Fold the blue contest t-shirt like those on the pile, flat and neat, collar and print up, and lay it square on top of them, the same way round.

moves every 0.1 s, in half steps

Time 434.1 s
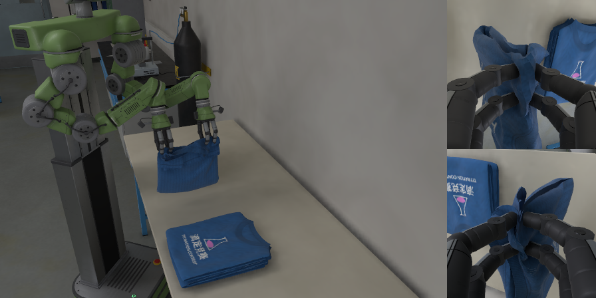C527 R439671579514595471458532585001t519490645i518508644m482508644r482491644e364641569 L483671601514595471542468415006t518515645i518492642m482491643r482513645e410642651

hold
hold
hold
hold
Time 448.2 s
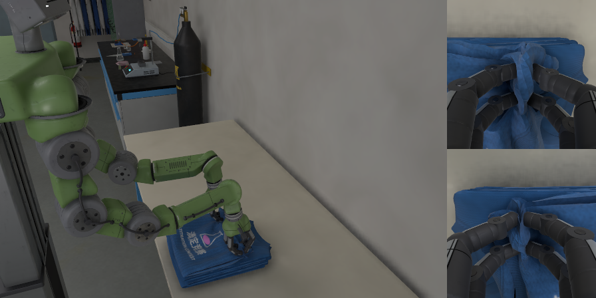C527 R514725494517598506408518466001t519491644i518508644m482509644r482492644e441659446 L497725540517598506592482534005t518513645i518492643m482491644r482511645e411660524

R494488501501500493500 L492490501504498494500
R494480501505500487500 L491484500505500487500
R491474500507500481500 L491476500507500481500
R490472498509500476500 L490470498509500476500
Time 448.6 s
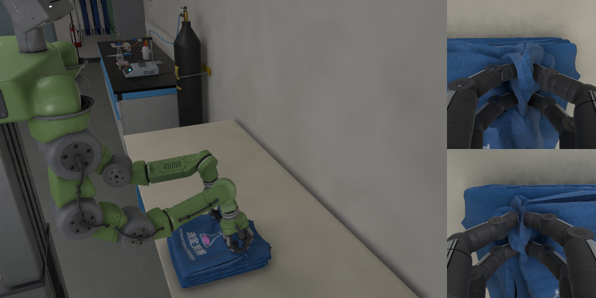C527 R513721494525596509410527467001t519491644i518507644m482509644r482492644e435661442 L496721540526596509590473534005t518513645i518492643m482491644r482511645e404662523

R489472496510500474500 L490470498510498474500
R492472497509500472500 L493472499510498474500
R497472499510500474500 L497472497510500474500
R500474500510500474500 L499474498510500474500
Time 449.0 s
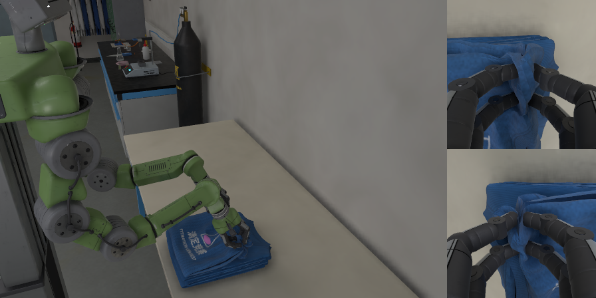C527 R512715494544588516417547470001t519491644i518507644m482509644r482492644e425664436 L495715540544589516583453531005t518513645i518493643m482491644r482512645e392665520

R499476498508500474500 L500476500510500474500r500462475
R497478499509500476500 L500478500509500476500
R497480499510500478500 L497480499508500479500
R499484498508500479500 L497484499508500479500
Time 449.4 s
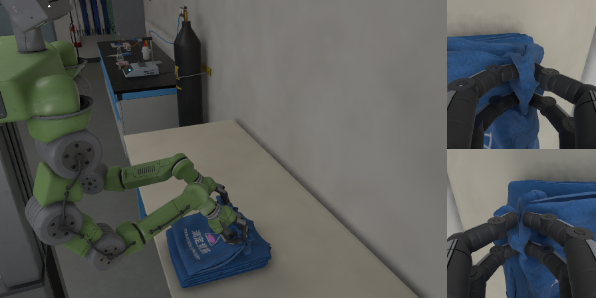C527 R513710494559578522427563473001t519491645i518507644m482508644r482492644e418666430 L496710540558578521573438527004t518513645i518493642m482492644r482512645e383666519

R500486500505500482500 L498486501507498481500t500473485r500461474
R498492501504500489500 L500492500504498489500
hold
L500500500501500497500
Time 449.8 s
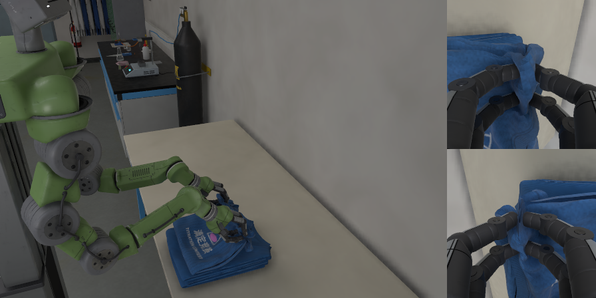C527 R513708495565572524432569475001t519491645i518507644m482508644r482492644e415666428 L496708540565572524568431526004t518514645i518493642m482492643r482512646e379667519

R499500498
hold
hold
hold
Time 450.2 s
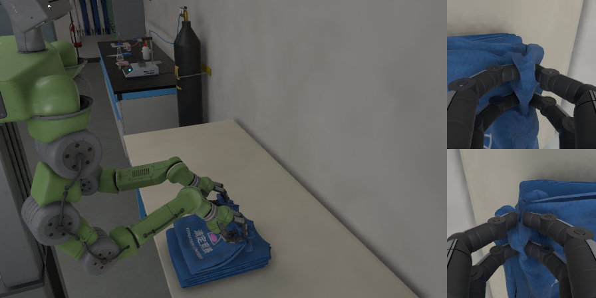C527 R513708495565572524432569475001t519491645i518507644m482508644r482492644e415666428 L496708540565572524567431525004t518514645i518493642m482492643r482512646e379667519

L497498499
hold
hold
hold
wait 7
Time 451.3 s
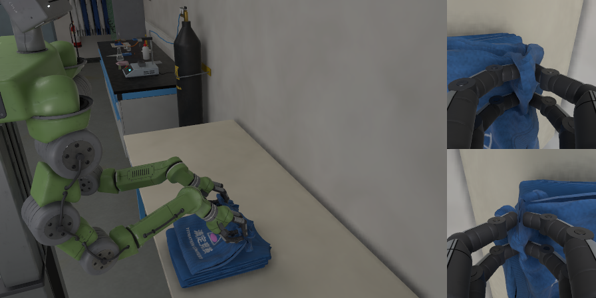C527 R513708494565572524432569475001t519491645i518507644m482508644r482492644e415666428 L496708540565572524567431525004t518514645i518493642m482492643r482512646e379667519

R474480490499500503500 L474478490497500503500
R447458480496500506500 L447458480496500506500
R431442474495500509500 L431442474497500508500
R426436472496500511500 L424436473497500512500
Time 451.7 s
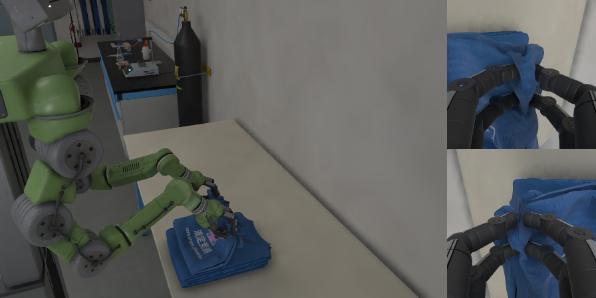C527 R502699490561576522429565474001t519491645i518507644m482508644r482492644e410664423 L485699536561576523571435527004t518514645i518493642m482492643r482512646e372665518

R426432472495500513500 L426432472495500513500
R430432472495500513500 L430432472495500513500
R433430473495500513500 L433432473495500513500
R434430475496500511500 L433432473496500511500
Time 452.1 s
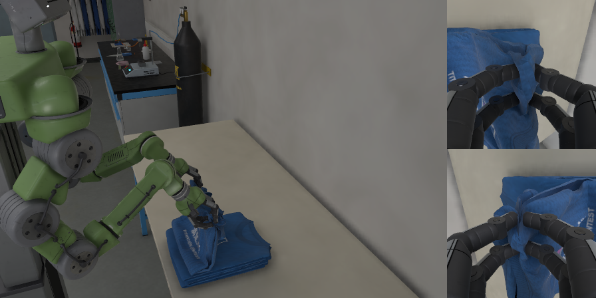C527 R487684484554582520423558472001t519491645i518507644m482508644r482492644e406659418 L470684531554582520577442528004t518514645i518493642m482492644r482512645e364660519

R435432477497500508500 L434432475497500508500
R437436478496500506500 L437434478496500506500e477484508
R444440479496500506500e500486485 L444440479498500505500e488494508
R450448481e503496492 L450448481498500505500e495496509
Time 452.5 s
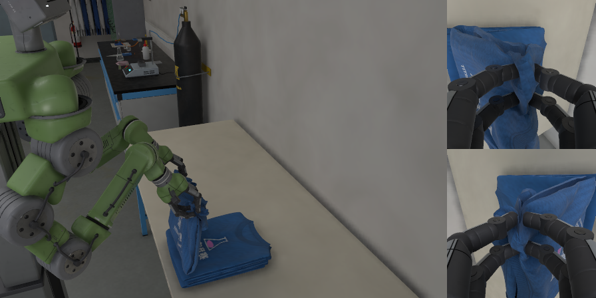C527 R473671480551584519421554471001t519491644i518507644m482508644r482492644e404654413 L457671526551584518579446529004t518513645i518493643m482492644r482512645e359657521

R455460483e504498489 L455460483e493496510
R458470486499500503500e502500486 L458470484e488498512
R463482486 L460484485
R466496487 L466496489
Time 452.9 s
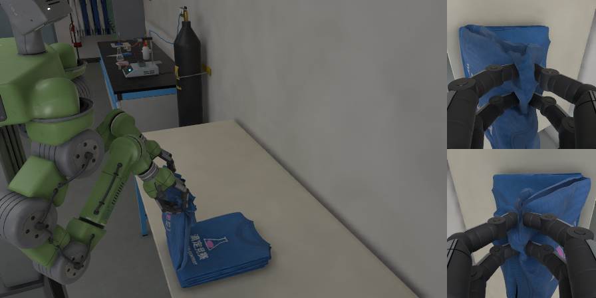C527 R465665477550585519421553471001t519491644i518507644m482508644r482492644e404654409 L448665523550584518579446529004t518513645i518493643m482492644r482512645e355656523

R476510491 L477510493
R489522496 L489522494
R503528501 L502530499
R513530505 L513532505
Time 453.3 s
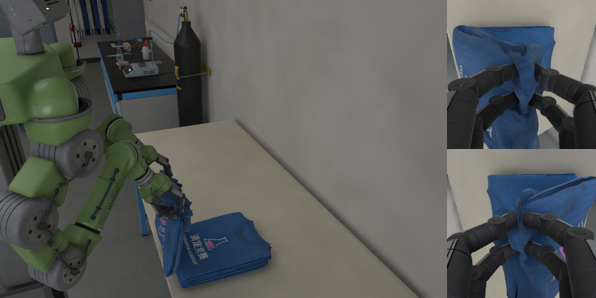C527 R463670476550585518421553471001t519491644i518507644m482508644r482492644e403656405 L446670522550585518579447529004t518513645i518493643m482492644r482512645e351657525

R524530509 L525530511
R534528513 L533528514
R540528515 L540528515
R542532514 L542530514
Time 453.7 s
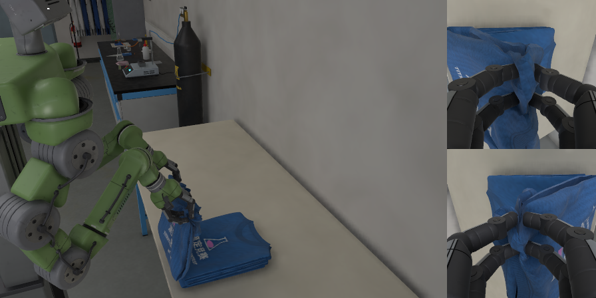C527 R471677479550585518420553471001t519491644i518507644m482508644r482492644e403659410 L454677525550585518580447529004t518513645i518493643m482492644r482512645e355661522

R542534514501500497500 L542534516
R542538516502500495500 L541538517501498497500
R540540515 L540540515502498495500
R537542514502500495500 L537542514502500495500
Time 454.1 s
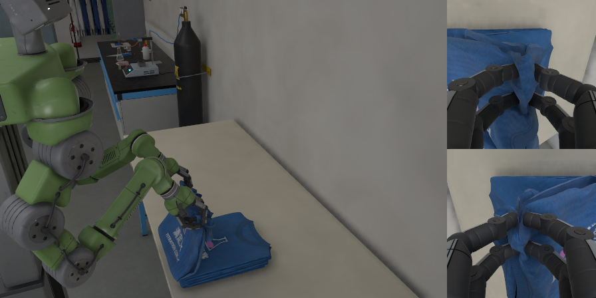C527 R480686482552584519421555471001t519491644i518507644m482508644r482492644e404663414 L463686528551584519578445529004t518513645i518493643m482492644r482512645e361664520

R537542514502500495500 L537542514502500495500
R537540514502500495500 L537540514502500495500
R536538512502500495500 L534538513502500495500
R534538513502500495500 L534538513501500493500
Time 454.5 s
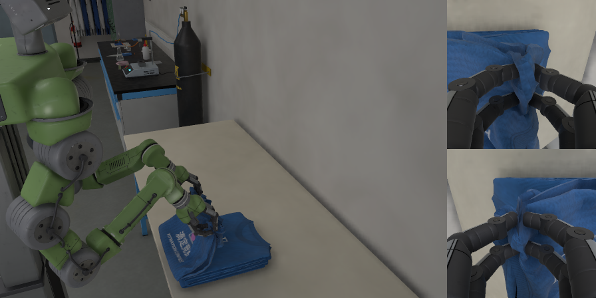C527 R489695485554582519423558472001t519491645i518507644m482508644r482492644e406666418 L472695531554582520577442528004t518514645i518493643m482492644r482512645e364667519

R534538513503498492500 L534538513501500493500
R534536513503500492500 L534536513503500492500
R534532513504500494500 L534532513503500492500
R534530513504500494500 L534530513501500493500
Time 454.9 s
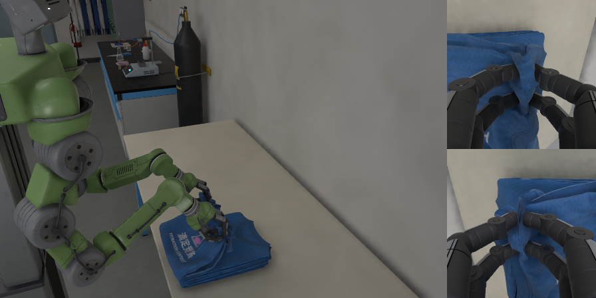C527 R497703489558579521426562473001t519491645i518507644m482508644r482492644e408669421 L480703534558579521574438527004t518514645i518493643m482492644r482512645e368670519

R534528511502500495500 L532528512502500495500
R532526512502500495500 L530526513502500495500
R529524511502500495500 L529522511502500495500
R526522510502500495500 L526522510502500495500
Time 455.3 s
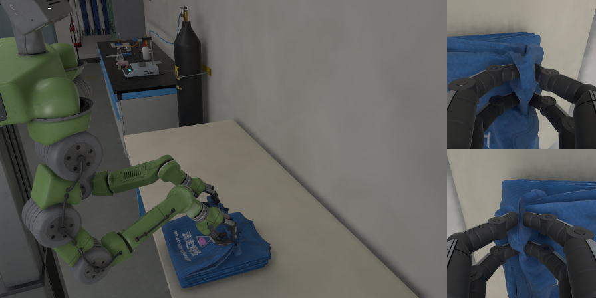C527 R504708491560577522428564474001t519491645i518507644m482508644r482492644e411670424 L487708537560577522572436527004t518514645i518493643m482492644r482512646e373671518

R521518508502500495500 L524518509502500495500
R519514507502500495500 L519514507502498495500
R513512505 L513510505
R507510501 L506510504
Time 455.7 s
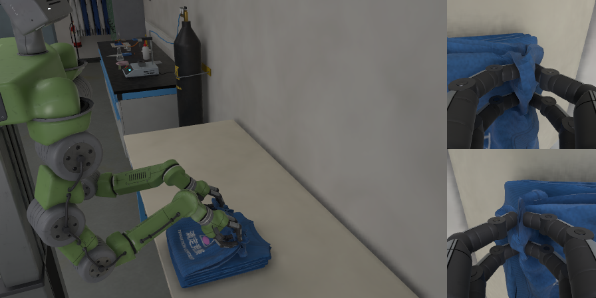C527 R509712493563575523430567475001t519491645i518507644m482508644r482492644e413671426 L492712539562575523570434526004t518514645i518493642m482492644r482512646e376672519

R502514499 L501514502500500500500
R495518498499500503500 L495518498498500501500
R487518495496498506500 L487518495497500503500
R481514493497498508500 L479516492497500508500
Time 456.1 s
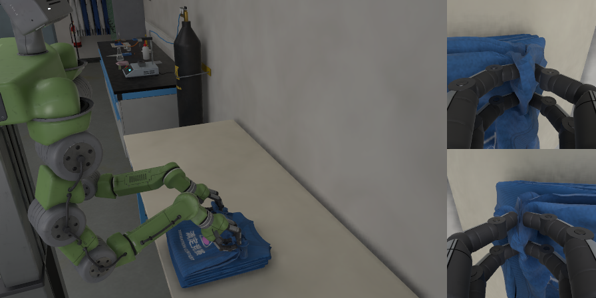C527 R507716492560577522428564473001t519491645i518507644m482508644r482492644e413671426 L490716538560577522572436527004t518514645i518493642m482492644r482512646e376672519

R476514491496500511500 L476512491496500511500
R474512490494500511500 L475510489494500511500
R474512490493500514500 L474512490493500514500
R474512490494500516500 L474512490495500518500
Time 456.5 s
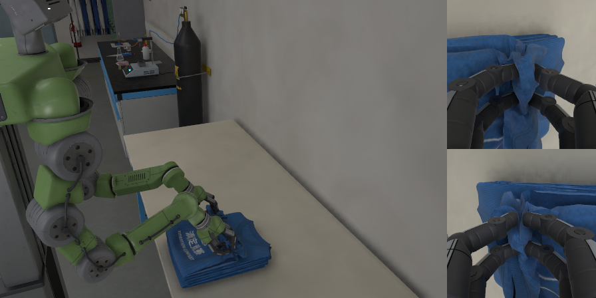C527 R502719490552583519422556471001t519491645i518507644m482508644r482492644e413671426 L485719536552583519578444529004t518514645i518493643m482492644r482512645e375672519

R476510491493500519500 L476512491495500518500
R478508490493500519500 L479510492493500519500
R481508493493500519500 L480508494493500519500
R484506494494500516500 L482506495492500517500i500533478
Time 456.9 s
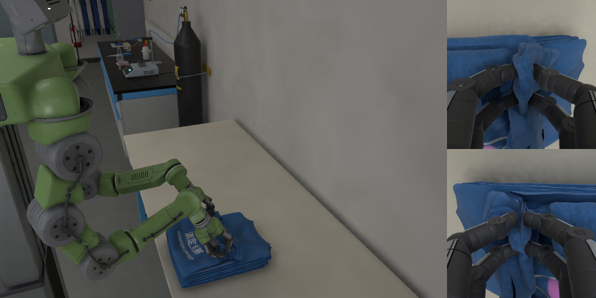C527 R498721489541590515416544469001t519491644i518508644m482508644r482492644e415670427 L481721535541590515584456531005t518513645i518493643m482492644r482512645e378671519

R491502495496500511500i500465476 L489504496496500511500m500535476
R495502498 L492504497
L495504498
R497500499
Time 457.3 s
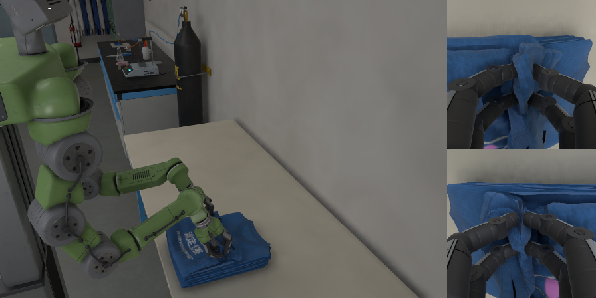C527 R497721488538591514414541468001t519491644i518508644m482508644r482492644e415670428 L480721534539591514585458532005t518513645i518492643m482492644r482512645e379671519

hold
hold
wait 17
R503492501498500501500 L500496500497500503500
R508486503497500503500 L505490502498500505500
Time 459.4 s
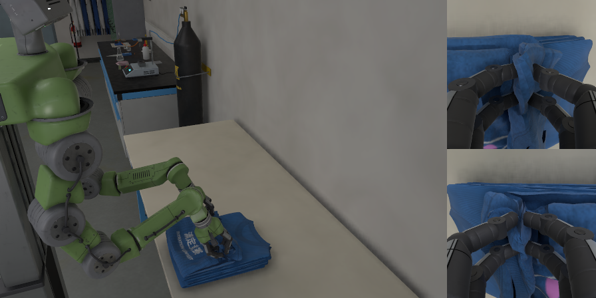C527 R497721488538592514414540468001t519491644i518507644m482508644r482492644e416670429 L480721534538591514586459532005t518513645i518492643m482492644r482512645e380671519

R513488505499500507500 L513490505497500508500
R519492507497500508500 L519494507498500510500
R521496508497500508500 L521496508498500510500i500534477
R524500509497500508500 L521500508497500508500
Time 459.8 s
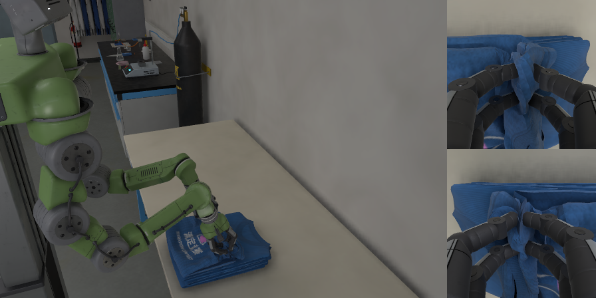C527 R501719490533594512412535467001t519491644i518507644m482508644r482492644e421669433 L484719536533594512588465532005t518513645i518492643m482492644r482512645e387670520

R524502509495500509500 L524502509497500508500
R524504509495500509500 L524504509495500509500
R526506508496500511500 L525506511496500511500
R524506509496500511500 L524506509497498512500
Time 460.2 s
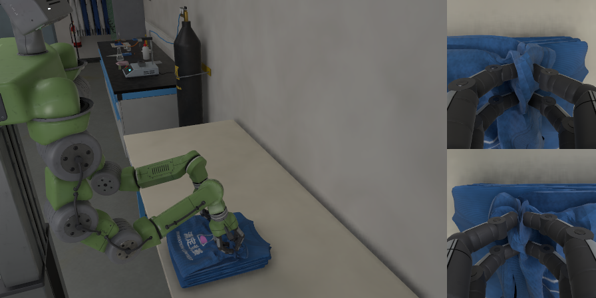C527 R506720492526596509410527466001t519491644i518507644m482508644r482492644e430667439 L489721538526596509590472533005t518513645i518492643m482491644r482512645e397668521

R524504509496500511500 L524506509496498511500
R521506508498500510500 L521506508495500509500
R519506507497500508500 L519504507497500508500
R515504504497500508500 L516502506497500508500
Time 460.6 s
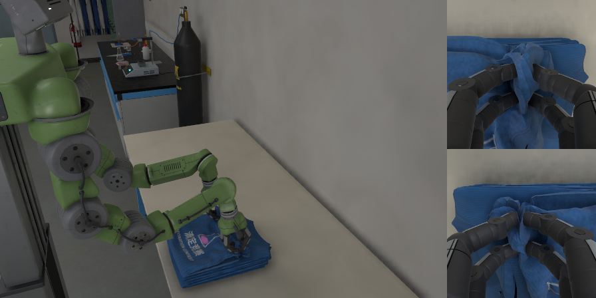C527 R511722494518598507408519466001t519491644i518507644m482509644r482492644e437664444 L494722540519598507592480534005t518513645i518492643m482491644r482511645e406666523

R512500503496500506500 L513502505497500508500
R511500504497500503500 L511502504
hold
Rt500525485
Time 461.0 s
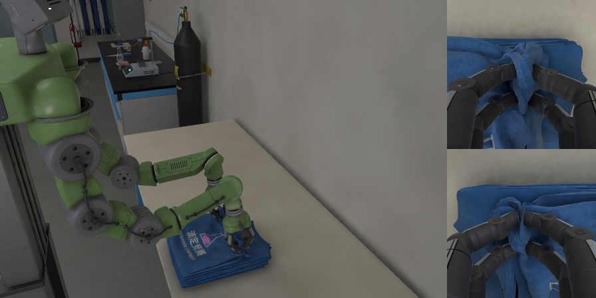C527 R513722495515599505407516466001t519491644i518508644m482509644r482492644e441662446 L497722540515599505593484534005t518513645i518492644m482491644r482511645e411664524

hold
R499500498
L500500500
R497500497501500502500 L497498499499500503500
